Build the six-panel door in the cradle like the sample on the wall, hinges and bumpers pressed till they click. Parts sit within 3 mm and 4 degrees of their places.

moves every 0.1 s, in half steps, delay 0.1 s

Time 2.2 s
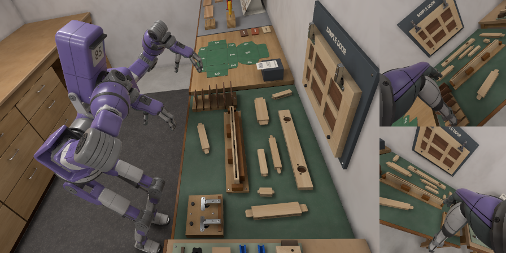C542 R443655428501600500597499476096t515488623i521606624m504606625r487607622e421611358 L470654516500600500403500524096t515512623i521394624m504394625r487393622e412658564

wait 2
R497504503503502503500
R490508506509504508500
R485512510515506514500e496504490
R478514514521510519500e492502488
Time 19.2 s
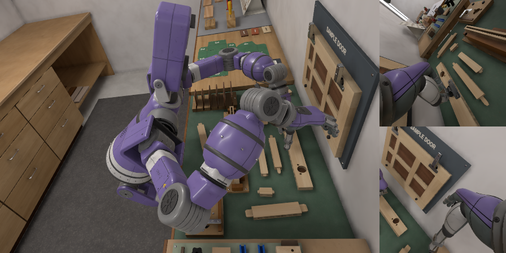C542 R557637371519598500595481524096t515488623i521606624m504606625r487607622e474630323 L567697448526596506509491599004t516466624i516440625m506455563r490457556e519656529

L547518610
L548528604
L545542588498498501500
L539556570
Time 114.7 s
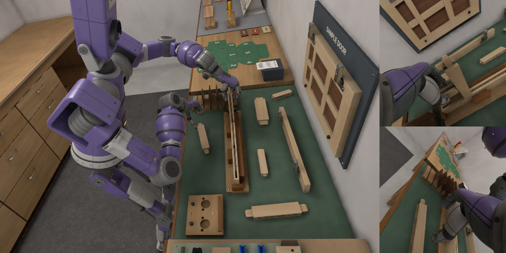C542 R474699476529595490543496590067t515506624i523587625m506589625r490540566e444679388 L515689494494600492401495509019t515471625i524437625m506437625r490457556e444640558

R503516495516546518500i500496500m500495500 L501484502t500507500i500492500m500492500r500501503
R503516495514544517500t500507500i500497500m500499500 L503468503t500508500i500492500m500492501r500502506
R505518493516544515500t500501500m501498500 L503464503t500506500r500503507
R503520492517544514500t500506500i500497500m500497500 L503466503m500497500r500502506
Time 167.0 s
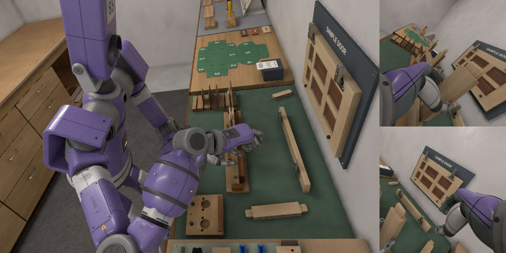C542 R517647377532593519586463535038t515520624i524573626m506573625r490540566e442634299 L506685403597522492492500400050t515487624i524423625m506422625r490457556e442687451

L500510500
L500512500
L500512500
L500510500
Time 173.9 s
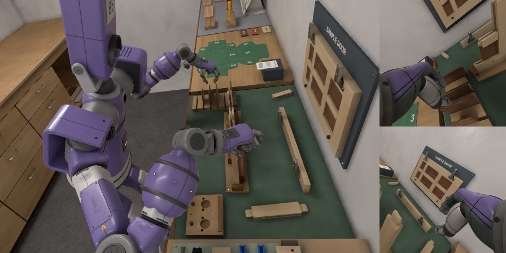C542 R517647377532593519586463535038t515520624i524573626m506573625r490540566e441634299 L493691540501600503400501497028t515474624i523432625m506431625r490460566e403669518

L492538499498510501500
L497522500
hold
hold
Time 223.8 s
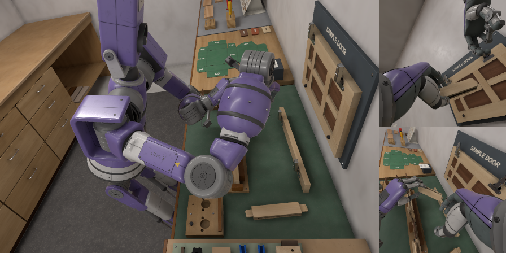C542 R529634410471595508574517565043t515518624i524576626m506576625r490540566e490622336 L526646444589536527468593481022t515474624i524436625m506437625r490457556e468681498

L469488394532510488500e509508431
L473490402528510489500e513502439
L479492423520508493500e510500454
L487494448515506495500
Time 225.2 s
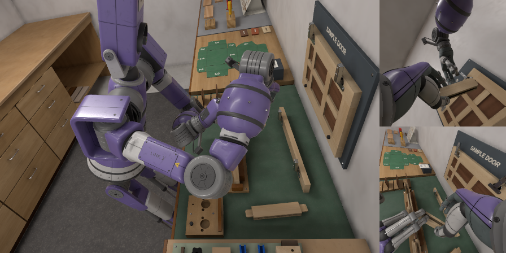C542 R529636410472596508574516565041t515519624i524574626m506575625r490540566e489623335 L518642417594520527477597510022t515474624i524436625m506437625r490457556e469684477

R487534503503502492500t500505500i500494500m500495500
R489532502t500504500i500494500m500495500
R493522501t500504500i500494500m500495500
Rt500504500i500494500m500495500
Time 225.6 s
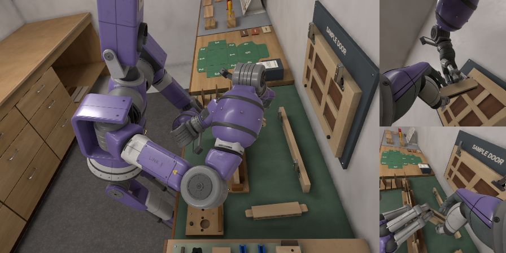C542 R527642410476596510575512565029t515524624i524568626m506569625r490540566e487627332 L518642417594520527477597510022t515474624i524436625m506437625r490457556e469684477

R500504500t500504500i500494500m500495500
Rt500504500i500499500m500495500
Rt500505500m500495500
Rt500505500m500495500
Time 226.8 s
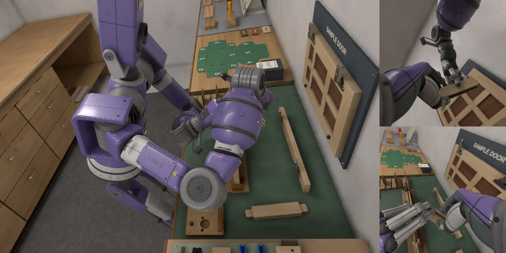C542 R527643410476596510575512565015t515531624i524561626m506561625r490540562e486628332 L518642417594520527477597510022t515474624i523436626m506437625r490457556e469684477

Lt500501500m500498500
Lt500501500i500498500m500498500
Rr500501498 Lt500502500i500498500m500498500
L497500500t500505500i500493500m500494500r500501502
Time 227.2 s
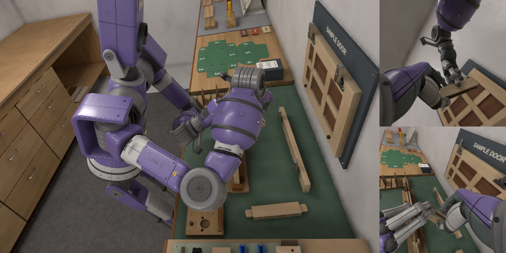C542 R526643410476596510575512565014t515531624i524561626m507561625r490541558e486628332 L518642417594520527477597510028t515477625i524434626m506435625r490457556e469684477

L483496496t500507500i500491500m500491500r500501505
Rr500501499 L468492491t500504500r500501505
L455490497500498500500t500501500r500501506
L454490511500496500500t500499500i500500499r500501505
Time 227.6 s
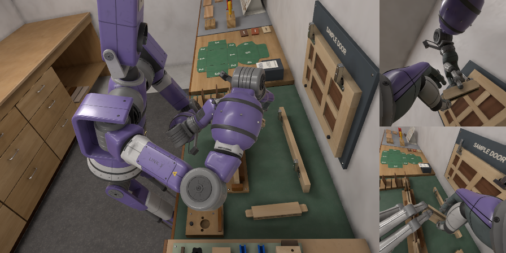C542 R526643410476596510575512565014t515531624i524561626m507561625r490542557e486628332 L513641416594520527477597510041t515482625i524426626m506426625r490458561e467685476

R500500503496504501500r500501499 L477488549500488497500r500501504e495504525
R500500503493508504500 L505492588502482496500t500499500e505496561
R498500504491514508500 L520492609500480494500r500500501e505490583
R494500505486520512500 L522492611500480494500r500500501e501486587
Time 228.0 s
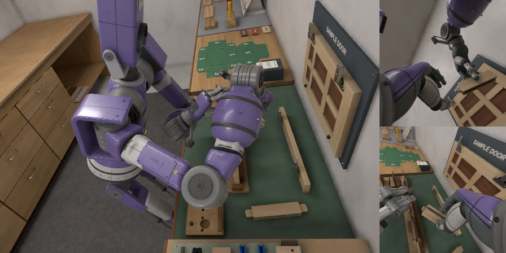C542 R526643411473596507578517560014t515531624i524561626m507561625r490543556e488627333 L510639433591517538478597508040t515481624i524426625m506426625r490460565e465685486

R485502510483526514500 L521490614499478493500e481490585
R479504515480530517500 L526490613498480491500e473488584
R472508519479530515500e523472530 L529490613496482493500e482474589
R467510520479532515500e520472530 L532490610493484492500e492462589
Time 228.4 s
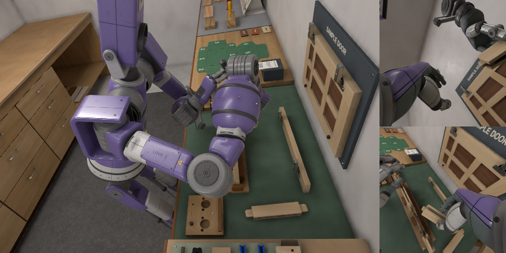C542 R521644413463593501586534539014t515531624i524561626m507561625r490543556e492622339 L516636458585513550482598504040t515481625i524426625m506426625r490460566e462681505

R463514524479534515500e519464528 L537490611491488489500e493450593
R461520526481534514500e515456527 L544492602488494489500e492444589
R463526527484534512500e514454525 L560494591482506492500
R465536527486534512500e511462525 L575500575479518497500
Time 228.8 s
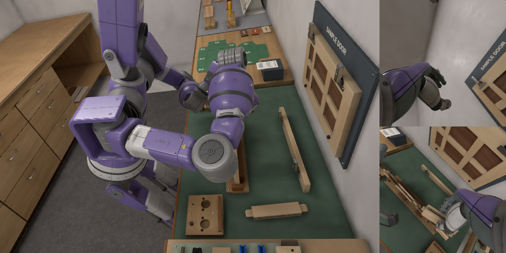C542 R513648419454589499588546510014t515531624i524561626m507561625r490543556e496613345 L526634480585512552490599494040t515481625i524426625m506426625r490460566e460668525

R479544521492528509500e509488519 L577510537481532509500
R495546515497522505500 L572522498486542520500
R507540508 L562532473494542529500
R511524501 L551534464499540535500
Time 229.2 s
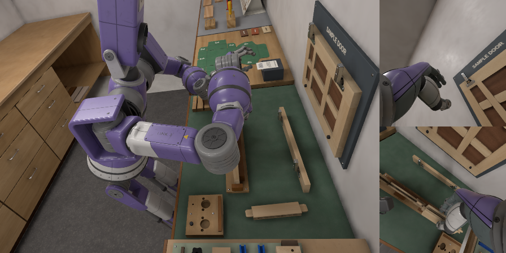C542 R510657422449586503586551494014t515531624i524561626m507561625r490543556e497612348 L540638483592524530478597488040t515481625i524426625m506426625r490460566e459659534

R509514498500500500500 L543538461503538540500
L537538460507534542500
L533540461509530545500
L529540467511526543500e525464508
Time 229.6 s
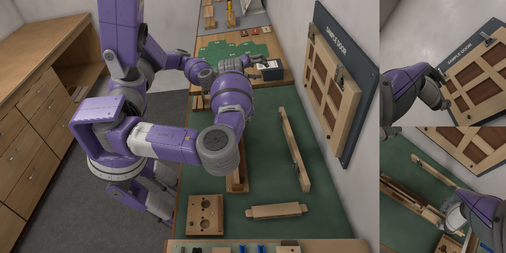C542 R511659422449586503586551494014t515531624i524561626m507561625r490543556e497614348 L549648474584554506446584502040t515481625i524426625m506426625r490460566e461650539

L525538471513524542500
L520532477511520538500
L514524483508514530500
L509516489506508519500
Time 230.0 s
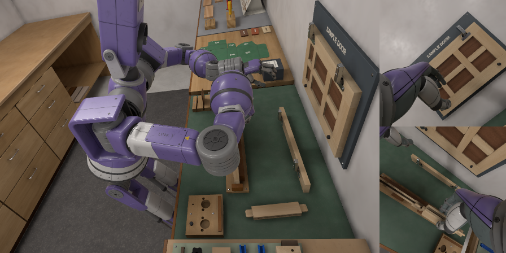C542 R511659422449586503586551494014t515531624i524561626m507561625r490543556e497614348 L553655469567574501427566517040t515481625i524426625m506426625r490460566e467644539

L505508493504506510500
hold
hold
hold
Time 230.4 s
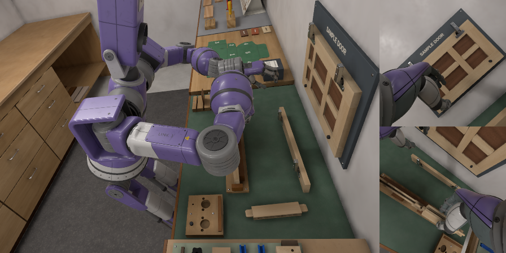C542 R511659422449586503586551494014t515531624i524561626m507561625r490543556e497614348 L554657468563577500424562520040t515481625i524426625m506426625r490460566e468643539

hold
R500500500503500497500
R498500501505500493500
R497502503505500493500
R498508501
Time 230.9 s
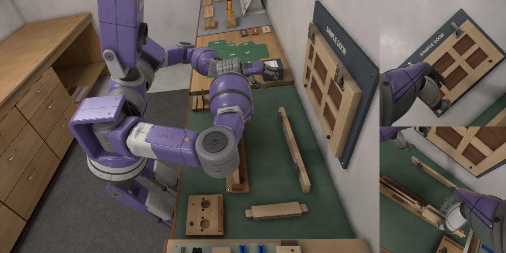C542 R511659422452588505588548495014t515531624i524561626m507561625r490543556e497615347 L554657468564577500424562520040t515481625i524426625m506426625r490460566e468643539

R500512500502500499500
R500512500
R500512500
R500512500
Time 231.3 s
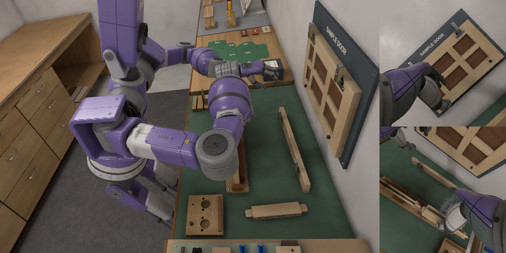C542 R511662423453588506588547496014t515531624i524561626m507561625r490543556e496616346 L554657468564577500424562520040t515481624i524426625m506426625r490460566e468643539

R500510500
R500510500
R500512500
R500512500
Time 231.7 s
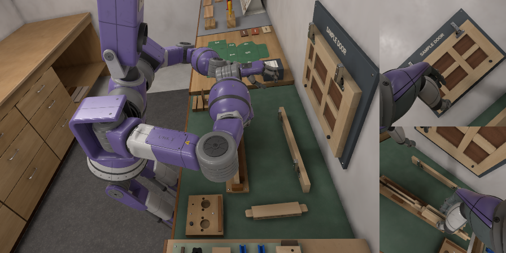C542 R511665423453588506588547496014t515531624i524561626m507561625r490543556e496618346 L554657468564577500424562520040t515481625i524426625m506426625r490460566e468643539

R500510500
R500512500
R500510500
R502508499
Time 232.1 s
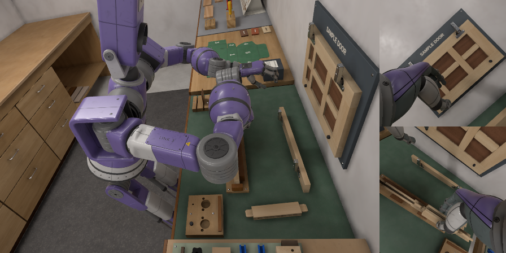C542 R511667423453588506588547496014t515531624i524561626m507561625r490543556e496619346 L554657468564577500424562520040t515481625i524426625m506426625r490460566e468643539

R500506500499500493500
R497502500497500479500
R493498501497500469500
R492500499498500464500
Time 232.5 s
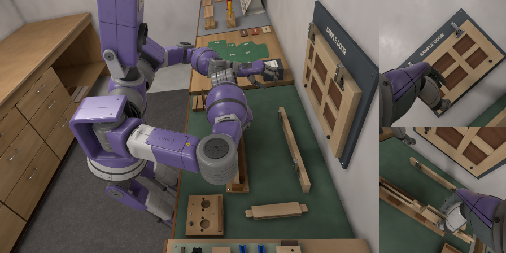C542 R511668423462593505592538495014t515531624i524561626m507561625r490543556e496619346 L554657468564577500424562520040t515481625i524426625m506426625r490460566e468643539

R493500501497500466500e501490502
R491502502497500466500
R490504501497500466500
R490506501497500466500
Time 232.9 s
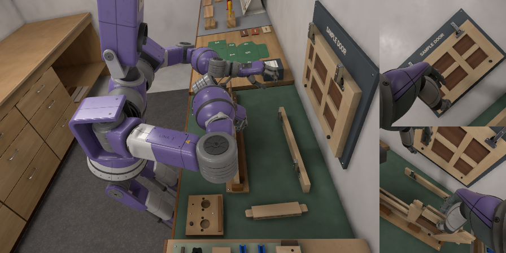C542 R511668423488599503599512495014t515531624i524561626m507561625r490543556e496617346 L554657468564577500424562520040t515481625i524426625m506426625r490460566e468643539

R493506501498500473500
hold
hold
R500500500500500500500
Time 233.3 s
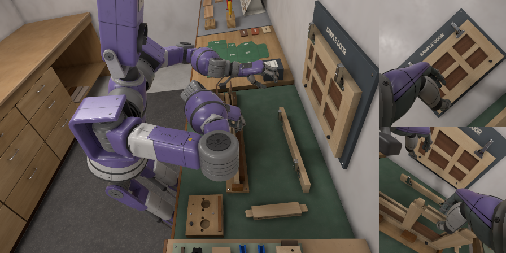C542 R510669423503600503600497495014t515531624i524561626m507561625r490543556e497619348 L554657468564577500424562520040t515481625i524426625m506426625r490460566e468643539

hold
hold
Rt504523492i498487495
R502510499
R502524499500500503500e499508496
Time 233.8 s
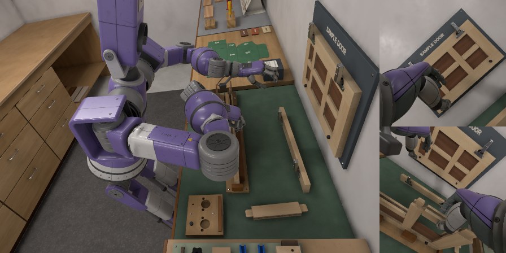C542 R510669423503600503600497495014t515531624i524561626m507561625r490543556e497619348 L554657468564577500424562520040t515481624i524426625m506426625r490460566e468643539

R499542498501500504500e497518497
R500556500e496530498
R500564500e496538498
R500562500e496536501
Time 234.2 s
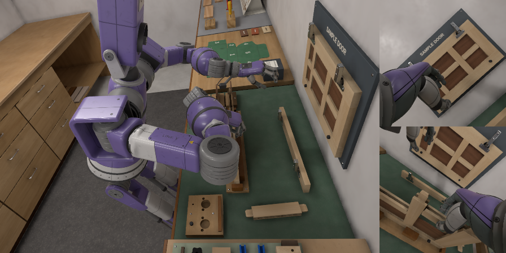C542 R510679423501600503600499495014t516531624i524561626m507560625r490543556e496625348 L554656468564577500424562520040t515481625i524426625m506426625r490460566e468643539

R500554500e496532501
R500536500e496520501
R499522498
hold
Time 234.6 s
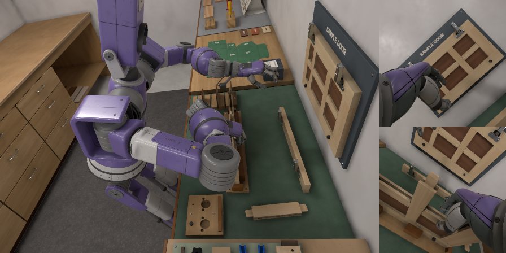C542 R510689423501600503600499495014t516531624i524561626m507560625r490543556e496630348 L554656468564577500424562520040t515481625i524426625m506426625r490460566e468643539

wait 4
R500500500
hold
hold
hold
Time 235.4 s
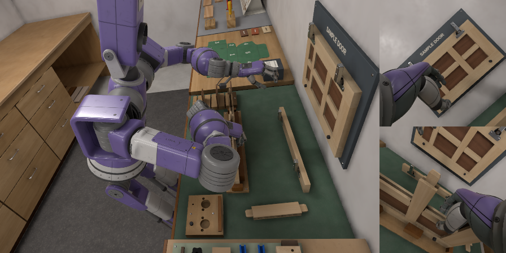C542 R510689423502600503600499495014t516531624i524560626m507560625r490543556e496630348 L554657468564577500424562520040t515481625i524426625m506426625r490460566e468643539

R500502500t501514496i499492498m499494498 L498496501501496504500
Rt500502500i500499500m500499500 L497492503501494510500
Rt500499500i500501500m500501500 L495488504503494519500
Rt500499500i500501500m500502500 L494484508505492524500
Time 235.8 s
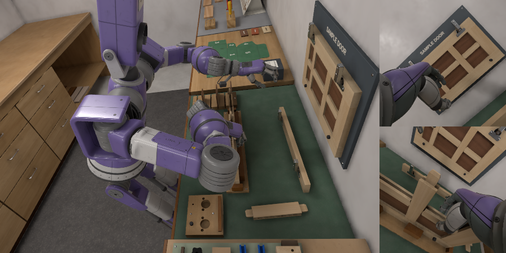C542 R510689423502600503600499495017t515529625i524561626m507561625r490543556e496630348 L553655468557582503419556518040t515481625i524426625m506426625r490460566e470642538

Rt500499500i500502500m500502500 L491478511508492530500
R499498498t500498500i500503500m500503500 L488474513507492536500
R499482498t500493500i499509500m500507500r500499503 L485470513506494534500
R502464499t500492500i499509500m500509500r500498506 L485472513506496529500
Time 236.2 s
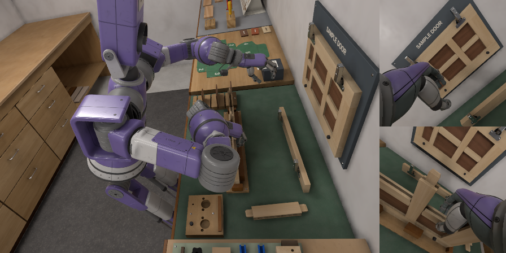C542 R510688422501600503600499495024t515526625i524566626m507565625r490543556e496629348 L550650471536593510407534515040t515481625i524426625m506426625r490460566e477637535

R514442498500492503500t500495500r500497507 L488480510504498520500
R530422495498482507500r500499506e495436473 L491486508502498514500
R545408488496470511500i500501499r500500504
R553404476496462511500r500500503
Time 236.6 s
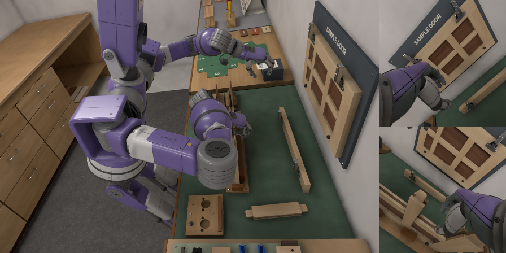C542 R514675422498600502600502505036t515521625i523572626m507572625r490540564e495621345 L547647473525596512404523514040t515481625i524426625m506426625r490460566e480634534

R549410455497462508500
R542418435498462504500
R531432413498464501500
R519448399500470500500
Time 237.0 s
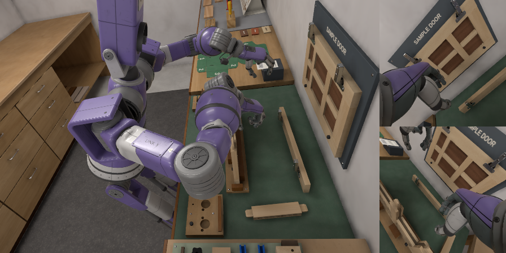C542 R525654407493600497593508535036t515521625i524573625m507572625r490540566e483608327 L547647473525596512404523514040t515481625i524426625m506426625r490460566e480634534

R512460400501474504500e426488432
R506470413501478507500
R505478435501486507500
R503488458500490506500
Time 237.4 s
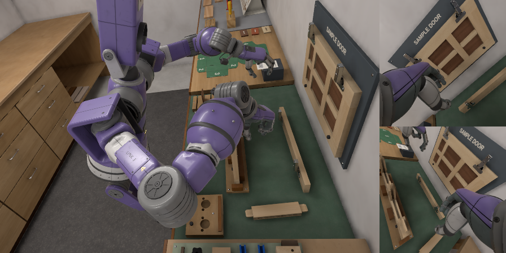C542 R526647390490599497587510549036t515521625i524573625m507572625r490540566e471607316 L547647473525596512404523514040t515481624i524426625m506426625r490460566e480634534

R502494477
hold
hold
hold
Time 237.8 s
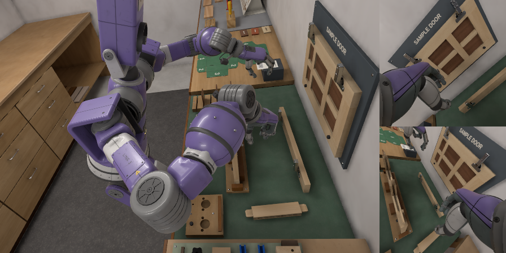C542 R526646385488599497585512552036t515521625i524573625m507572625r490540566e468607314 L547647473525596512404523514040t515481625i524426625m506426625r490460566e480634534

R501508502501500502500e506516500 L500506500e503510497
R501524502500500503500e514554501 L500524500500500503500e508540491
R502542499e520586501 L502542499e512572487
R502552499e520598501 L502550499e513586484
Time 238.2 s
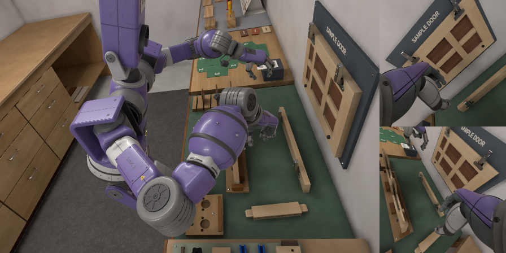C542 R527651386487599497585513552036t515521625i524573625m507572625r490540566e470617314 L547653473524596512403522514040t515481624i524426625m506426625r490460566e481642533

R500554500500500500500e517600504 L500554500e509586487
R498544501e515586505 L498546501e509576487
R498538501e515576505 L498538501e511568488
R500536500e514576507 L500534500e511566485
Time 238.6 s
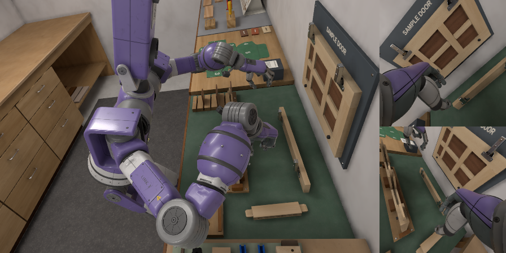C542 R527661386487599497585513552036t515521625i524573625m507572625r490540566e473633315 L547662473524596512404522514040t515481624i524426625m506426625r490460566e482655531

R500530500e515570508 L500528500e513560484
R500518500499500498500e518560511 L500518500502500499500e516554481
Re512536508 L500502500500500497500e512530487
R500498500 Le505510493
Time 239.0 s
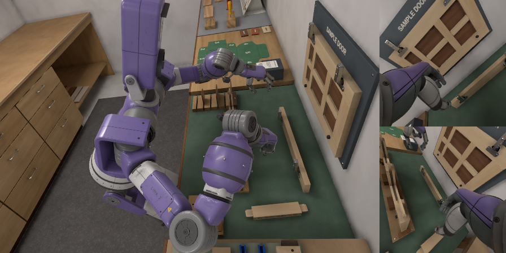C542 R527666385488599497585512551036t515521625i524573625m507572625r490540566e477649317 L547667473525596512404523515040t515481625i524426625m506426625r490460566e486670527

hold
hold
hold
R506516495502492499500t500495500i500505500m500505500
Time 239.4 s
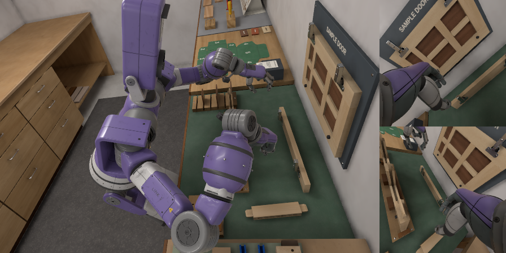C542 R527666386488599497585512551036t515521625i524573625m507572625r490540566e477649317 L547667473525596512404523514040t515481625i524426625m506426625r490460566e486670527

R514530488500484497500t500489500i500510500m500511500
R524548479500476497500t500485500i500514500m500515500
R533560471500466497500
R538568467503458500500
